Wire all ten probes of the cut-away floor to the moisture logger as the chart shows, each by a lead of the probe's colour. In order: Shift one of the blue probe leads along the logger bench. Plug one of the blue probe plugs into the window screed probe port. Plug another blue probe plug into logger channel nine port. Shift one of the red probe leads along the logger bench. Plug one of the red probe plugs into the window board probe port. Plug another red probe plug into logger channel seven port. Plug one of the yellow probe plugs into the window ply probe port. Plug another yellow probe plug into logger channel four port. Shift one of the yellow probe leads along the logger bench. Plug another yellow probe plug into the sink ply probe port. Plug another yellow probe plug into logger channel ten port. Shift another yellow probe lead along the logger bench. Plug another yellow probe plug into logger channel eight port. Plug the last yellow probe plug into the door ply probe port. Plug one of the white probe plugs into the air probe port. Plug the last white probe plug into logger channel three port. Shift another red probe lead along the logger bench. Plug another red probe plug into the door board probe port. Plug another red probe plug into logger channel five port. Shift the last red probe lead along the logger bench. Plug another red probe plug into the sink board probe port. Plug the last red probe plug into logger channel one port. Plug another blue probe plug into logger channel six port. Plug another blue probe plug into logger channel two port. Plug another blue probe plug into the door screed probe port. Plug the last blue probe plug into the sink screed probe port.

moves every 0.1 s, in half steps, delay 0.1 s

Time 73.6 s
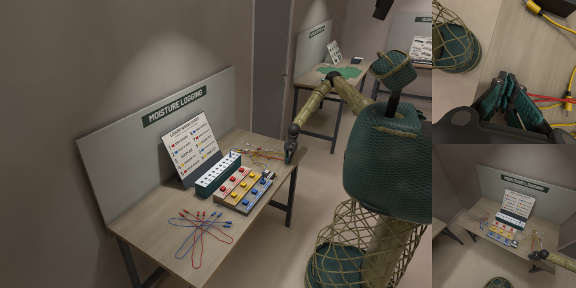C531 R613785653485596477418501558002e701665730

hold
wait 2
R496480501
R488456505
R486426507502500500500
R486406505
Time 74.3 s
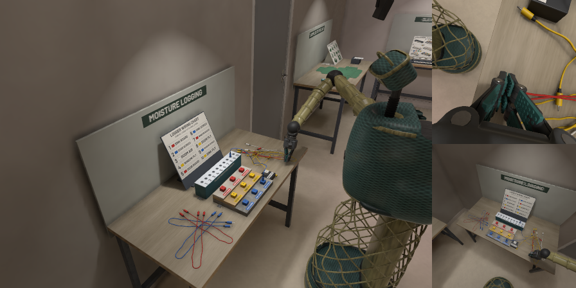C531 R611776654485596477418501558002e704661730

R489398502e539470499
R494396501
R496396501
R493396502
R489396502502500499500
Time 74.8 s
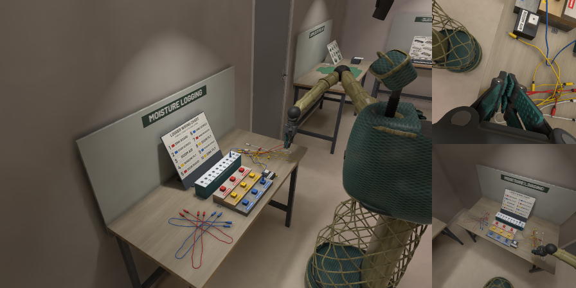C531 R609748655484596478418500558002e715653729

R489396503
R484398506
R479402509502498499500
R472412512
R466424514
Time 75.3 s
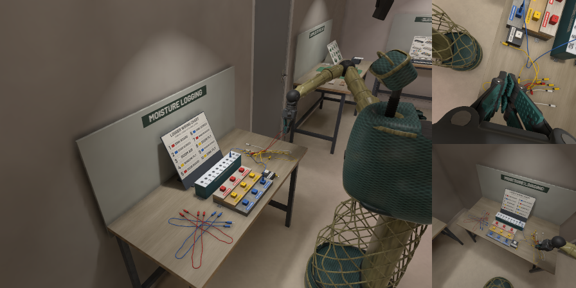C531 R604721658485597480418500557002e717644726

R463438518
R465450518
R465460518
R465462518502500499500
R465464518
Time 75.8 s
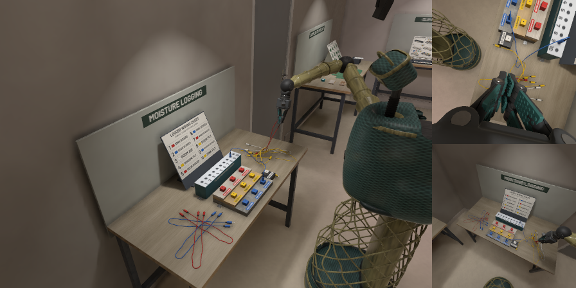C531 R595707663486597480418500557002e712637723

R463464518
R462464520e477490494
R464464520
R469460517502500500500
R475454510
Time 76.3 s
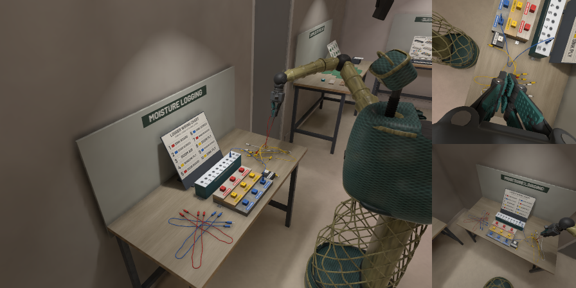C531 R585697669487597481418500557002e706633721

R487444503502500499500
R496438501
R499434498502500499500
R500434498
R500444498502500499500
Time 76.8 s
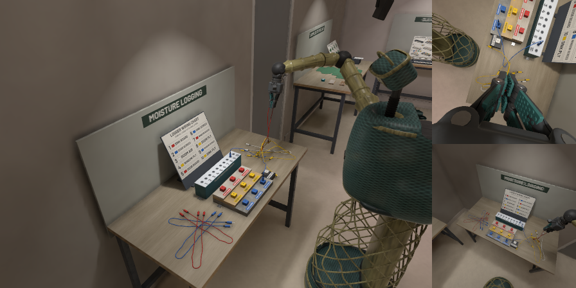C531 R583681670487598482418500557002e705627718

R499460498
R499480498
hold
hold
R500498500
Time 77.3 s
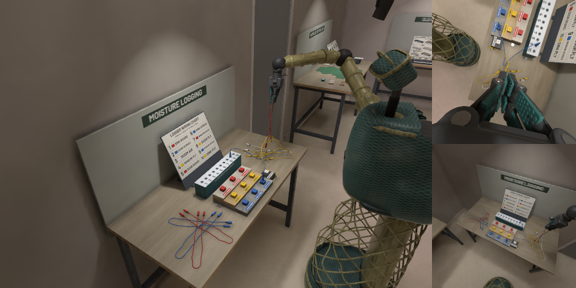C531 R583676670488598483418500557002e704624717

R500498498
hold
hold
hold
hold
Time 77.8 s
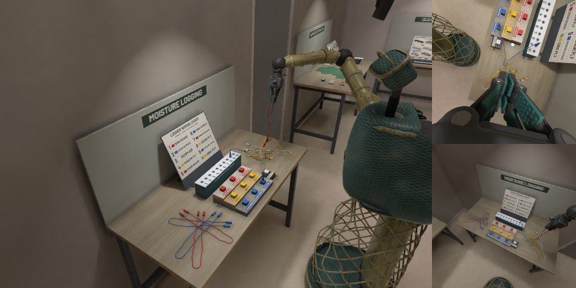C531 R583675670488598483418500557002e704624717

hold
hold
hold
hold
hold
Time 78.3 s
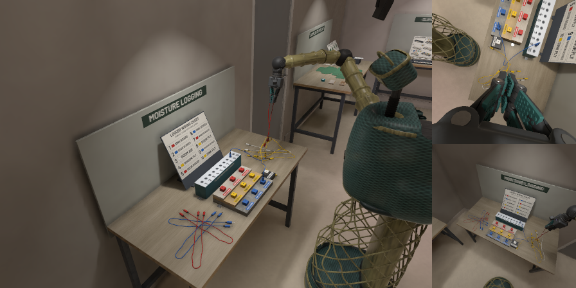C531 R583675670488598483418500557002e704625717

hold
hold
R500416498
R500362498
R501464494
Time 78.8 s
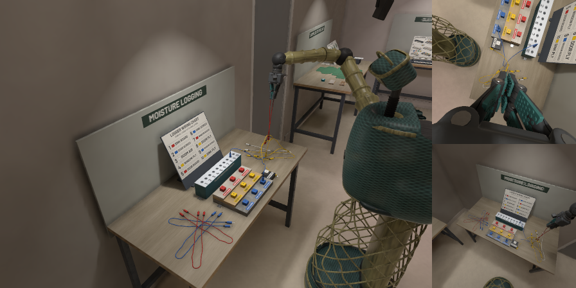C531 R583660670488598482418500558002e705619714

R499588494
R497526505
R498414508
R506472493
R504584483
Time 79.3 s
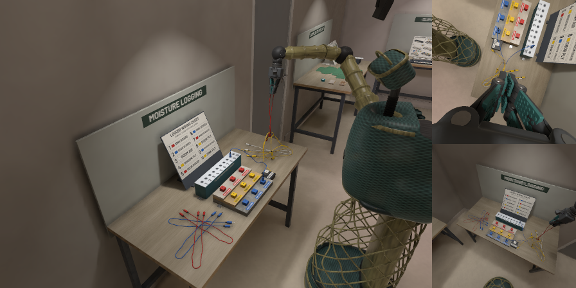C531 R584661671488598483418500557002e704620714

R494526492
R495416505
R505476503
R508598494
R497606497
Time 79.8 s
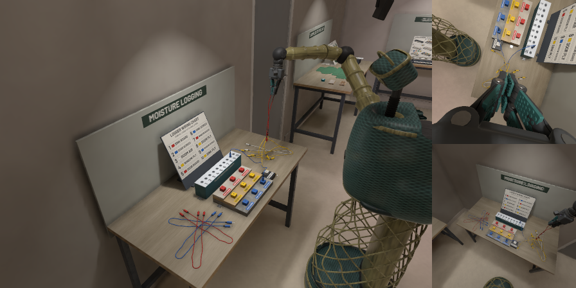C531 R584670669487598483418499558002e705623716

R493544504
R502504500
hold
hold
hold
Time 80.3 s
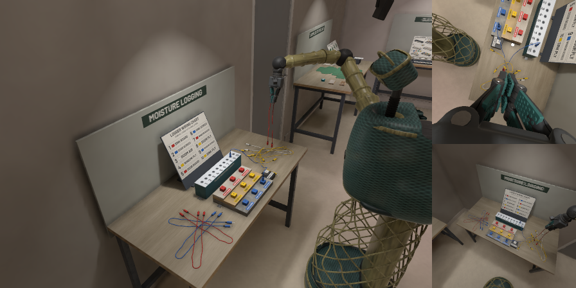C531 R583675669488598483418499557002e705624717

R495504503
hold
R499498496
hold
hold
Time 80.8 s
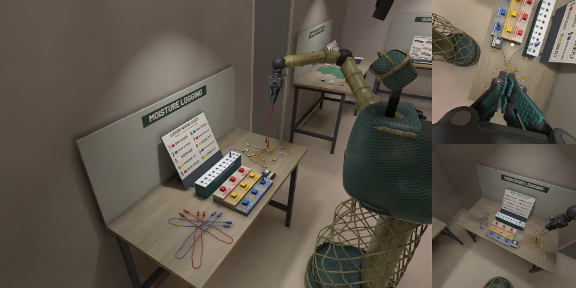C531 R583676670488598483418500557002e704624717

hold
hold
hold
R500498498
hold
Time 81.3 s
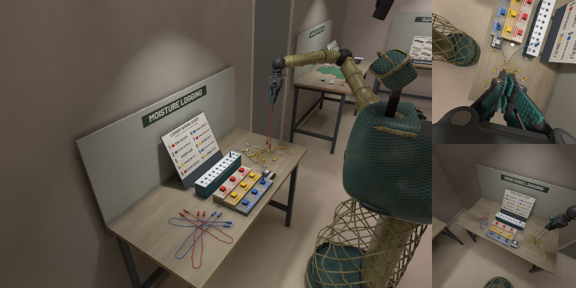C531 R582676670488598483418500557002e704624717

hold
hold
hold
hold
hold
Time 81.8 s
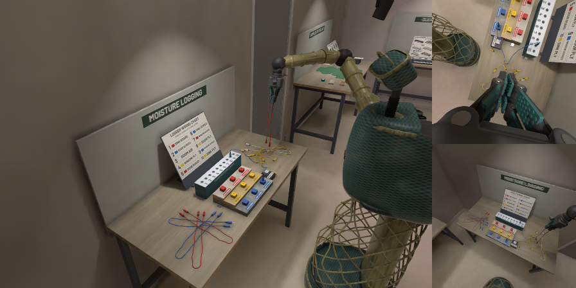C531 R583676670488598483418500557002e704624717

hold
hold
hold
hold
hold
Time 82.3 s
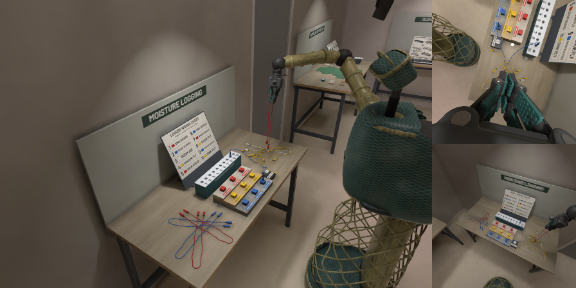C531 R583676670488598483418500557002e704624717

hold
hold
hold
hold
hold
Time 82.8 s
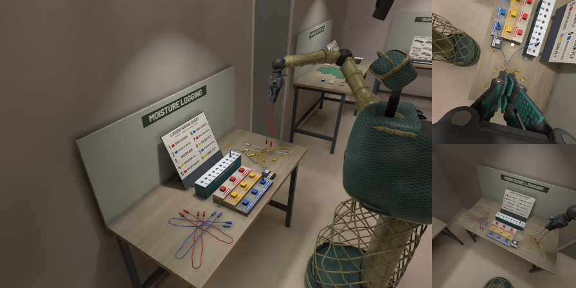C531 R583676670488598483418500557002e704624717

hold
hold
hold
hold
hold
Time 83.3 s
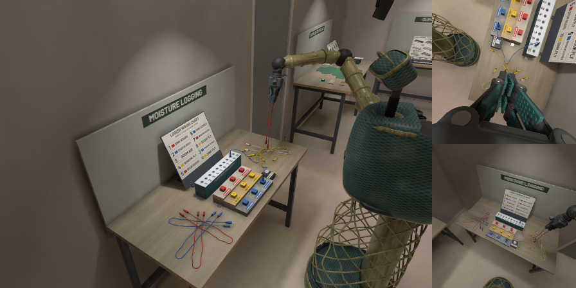C531 R583676670488598483418500557002e704624717

hold
hold
hold
hold
hold
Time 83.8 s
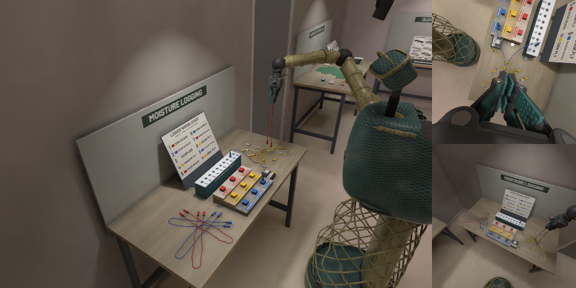C531 R583676670488598483418500557002e704624717

hold
hold
hold
hold
hold
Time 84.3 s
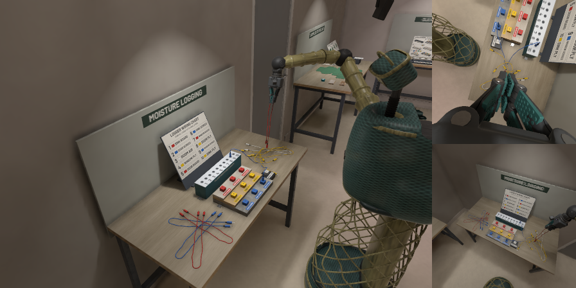C531 R583676670488598483418500557002e704624717

hold
hold
hold
hold
hold
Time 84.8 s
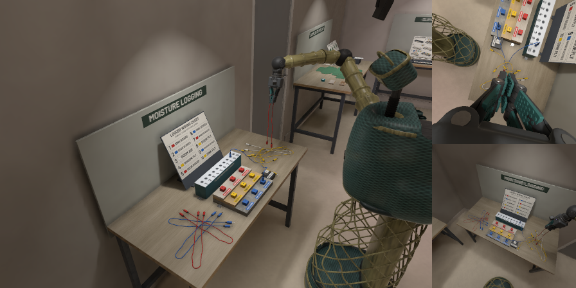C531 R583676670488598483418500557002e704624717

hold
hold
hold
hold
hold
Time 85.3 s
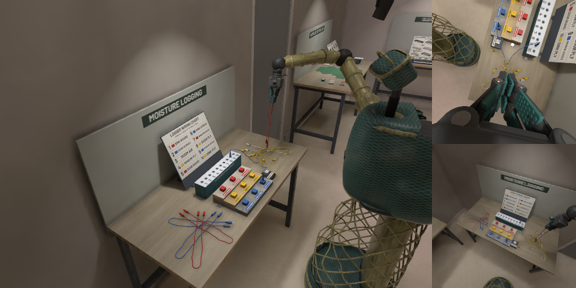C531 R583676670488598483418500557002e704624717

hold
hold
hold
hold
hold
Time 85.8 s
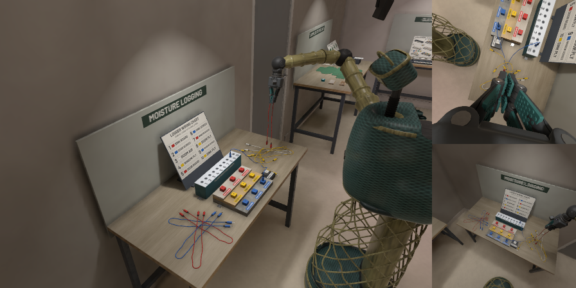C531 R583676670488598483418500557002e704624717

hold
hold
hold
hold
hold
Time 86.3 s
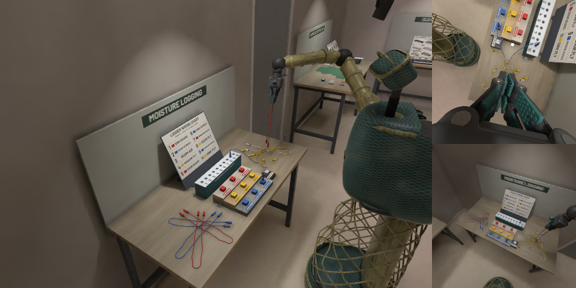C531 R583676670488598483418500557002e704624717

hold
R488500516505502497500
R477500536507504496500
R471502542507504496500
R471502542507504496500
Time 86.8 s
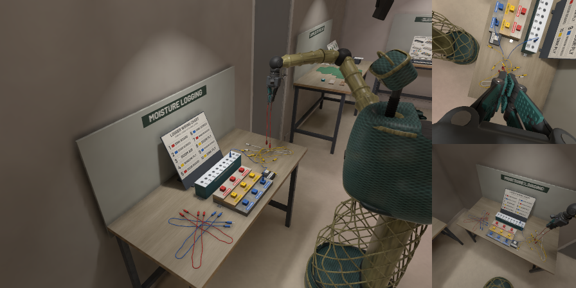C531 R579676676490599486419500559002e701623716

R474500541510504494500
R471500542510504494500
R459502558512504493500
R451504576514506491500
R444504585515508489500
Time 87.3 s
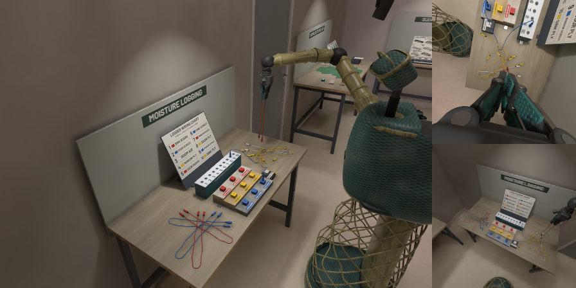C531 R569676692497600496422500563002e690621712

R444504585515506489500
R447504584517506490500
R447504584517508490500
R447502584517508490500
R446504586517506490500
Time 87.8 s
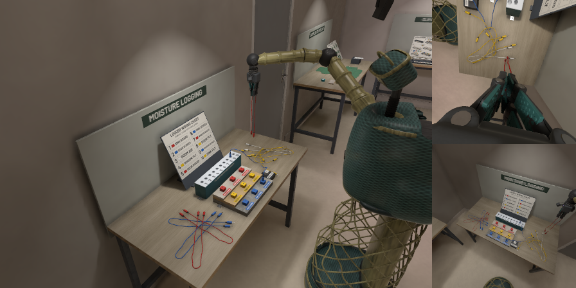C531 R555677717509599508427501568002e670620705

R444506585515506489500
R448504580515506489500
R457502566514506491500
R467502550512504493500
R476500541510502494500
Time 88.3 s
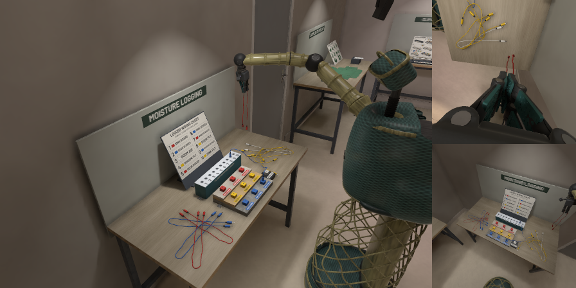C531 R542679737519597518430501572002e648627697

R476500541509502496500
R473502543508504494500
R475508537508504494500
R490532514
R513554489
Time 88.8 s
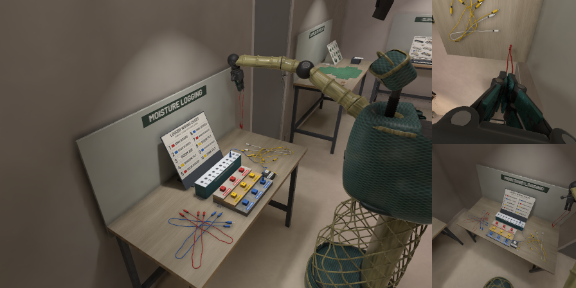C531 R537682746525594522432500574002e636634691

R531570473497498503500
R540578462492500508500
R544584455489500512500
R547578450487500513500
R552574447484500515500
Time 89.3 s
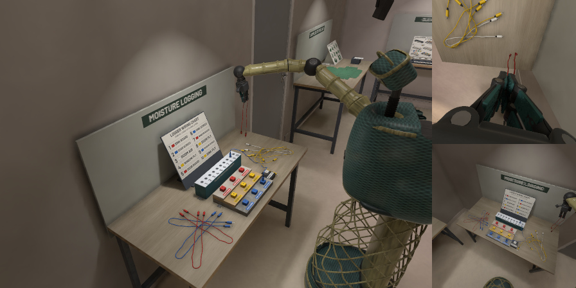C531 R547704736517597518432499573002e655633705

R553570445485500513500
R552572447487500511500
R552574447487502511500
R552572447487502509500
R554572447489500510500
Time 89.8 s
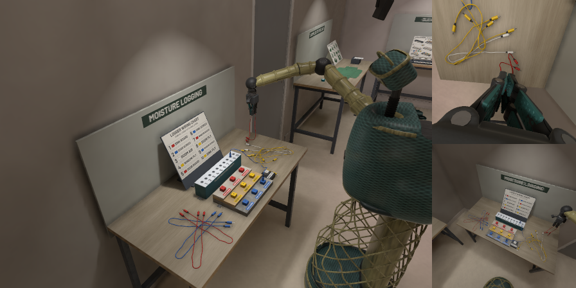C531 R561724721506600507432499573002e675638717

R554572445490500508500
R553572445490500508500
R552572447492500508500
R552572447492500508500
R552572447490500508500
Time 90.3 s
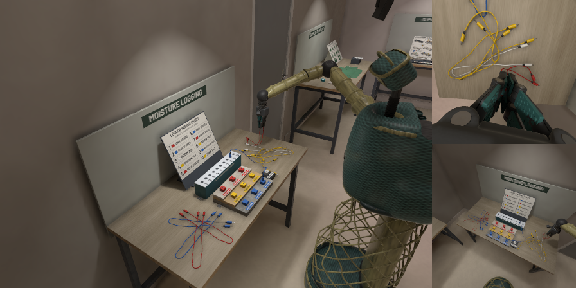C531 R576744706498600500432499573002e689646724

R552572447490500506500
R552574449492500506500
R552574449492500508500
R552574449491500510500
R551574451489500510500
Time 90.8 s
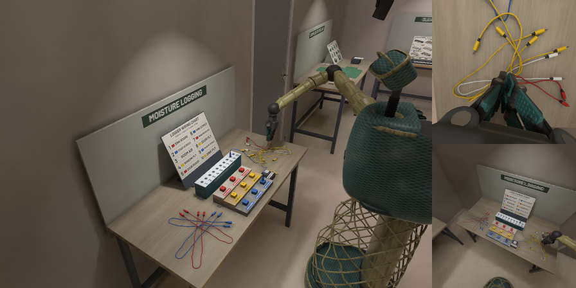C531 R590765692490599492432499573002e699655728

R551574453489500510500
R543568457492500508500
R535556465495500505500
R525542473
R514522485
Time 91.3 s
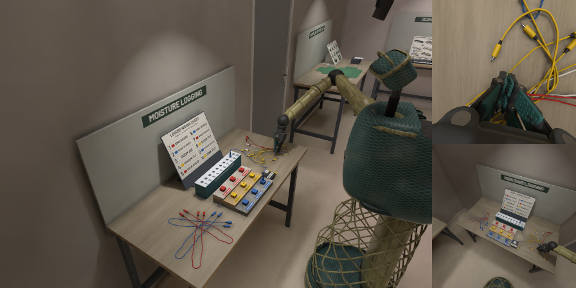C531 R601782681485598486432500573002e704663731

R503506495
hold
hold
hold
hold
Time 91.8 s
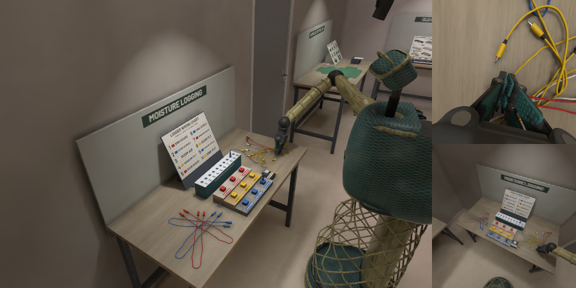C531 R601783681485598486432500573002e704663731

R500498498
R502496499
hold
hold
hold
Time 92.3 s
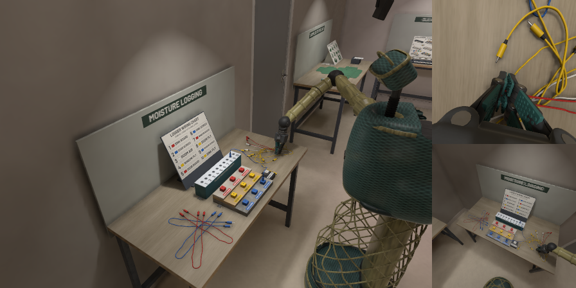C531 R601782681485598486432500573002e704663731

R500500498500500500515
hold
hold
hold
R498486500
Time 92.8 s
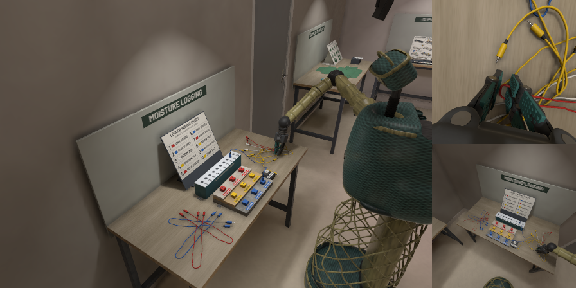C531 R601782681485598486432500573018e704663731

R498464500
R495446503500510502500
R492438508498530501500
R487440513498544501500
R486448517497552503500
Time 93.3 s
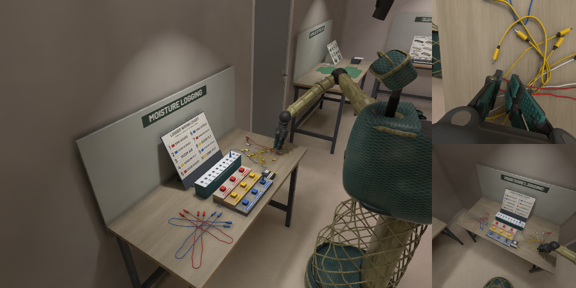C531 R600769683481597488448500585018e711659730

R483454520497556505534
R477456527498556508500
R472462532498556508500
R469472536498556508500
R463478541500556510500e494496499
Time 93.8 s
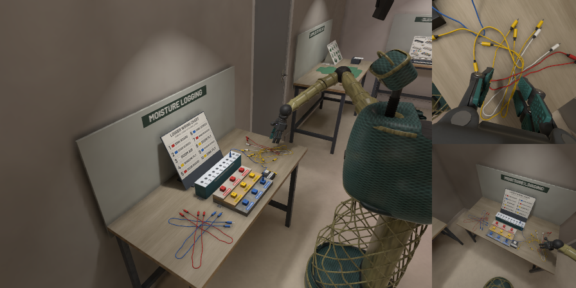C531 R593758691471596499499501600052e714656730

R462482544502556511500e488498499
R462486546503554511500
R460488546505554514500
R459490543509556514500
R458492545511554515500
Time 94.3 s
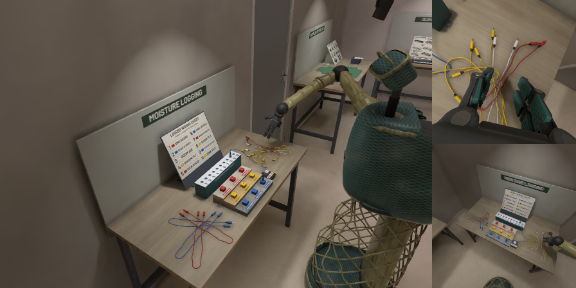C531 R582754704465591520550500587052e707654729

R458496547513554515500
R456498547515554516500
R452500546519552517500
R449504547523550516500e415504484
R447512547525548514500
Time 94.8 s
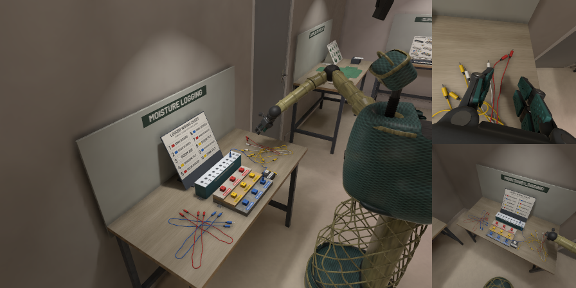C531 R570754718469581550585500552052e689653726

R445520546530546513500
R444532544534546512500
R445544540538542511500
R451556533541536508500
R459562525542530506500
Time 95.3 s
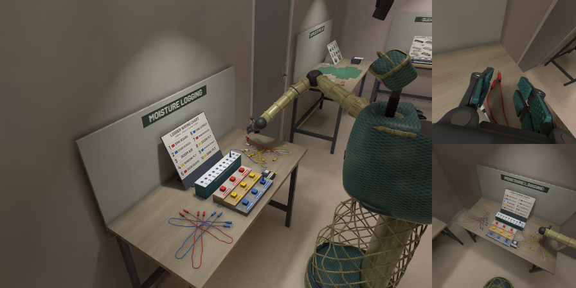C531 R555764730488557581599500514052e655661715

R469560517536522505500
R480548507528514503500
R489530502520508501500
R498514500
hold
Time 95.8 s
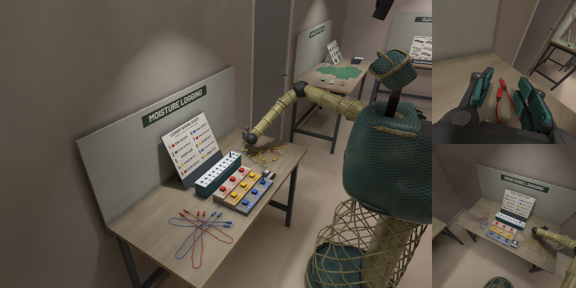C531 R550775733498538593600501502052e637672706

hold
hold
R497514512500502498470
R497530522
R499538520500502500500
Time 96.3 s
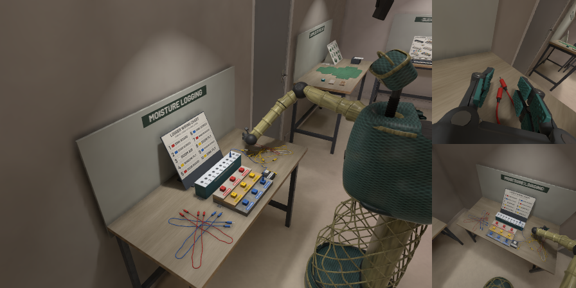C531 R550778736500537593600500501033e637675705

R501534513500502500500
R499524504
R500514498
R500506498
hold
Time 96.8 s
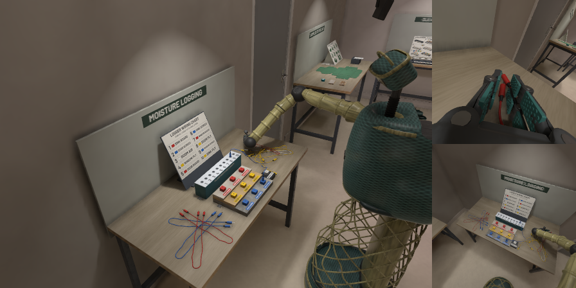C531 R550783738500537593600500500022e635679704

hold
R500504500498500500490
R502504500498500500490
R502504500498500500490
R500504500498500500487
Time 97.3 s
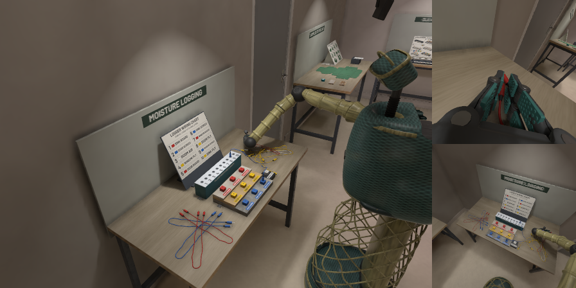C531 R550783737500537593600500500013e635679705

hold
R500504500500500500500
hold
hold
R500482498
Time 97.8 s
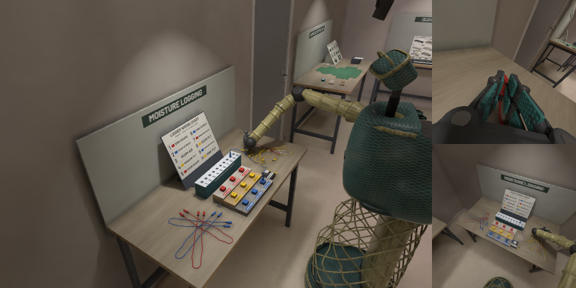C531 R550783737500537593600500500012e635679704

R501456496498498500500
R500422492498492500500
R502402484500484500500
R501394478498478500500
R498396475496474499500
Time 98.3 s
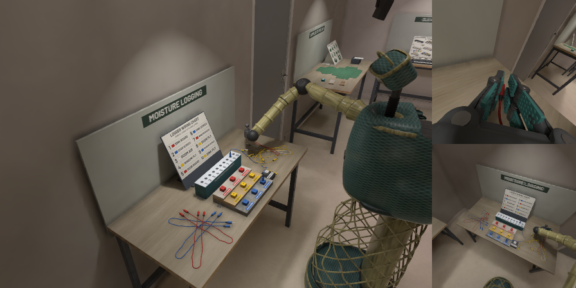C531 R550763734490538592599500511012e644663709

R496400472494472499500
R498402467492472498500
R497408454488472497500
R493416437487472495500
R488432421485472494500
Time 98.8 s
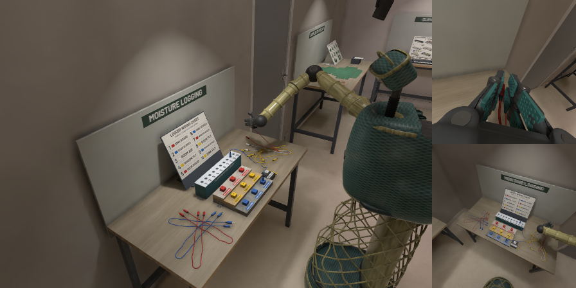C531 R549738723467547582593500537012e661645713

R487446410483470492500
R486460404482470489500
R485468400479470487500
R482478397477470484500
R480484394476470482500
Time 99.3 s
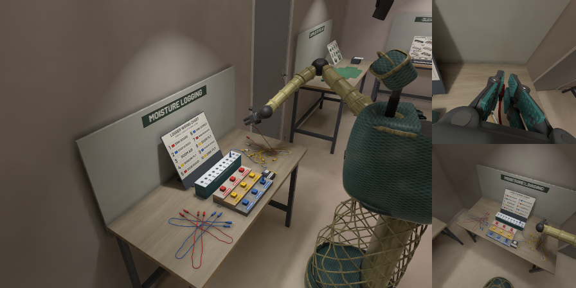C531 R544727696453564561579500561012e667636712

R480492394477470478500
R478496394475470475500
R477500391476470473500
R476504393475470469500
R476508393476470465500
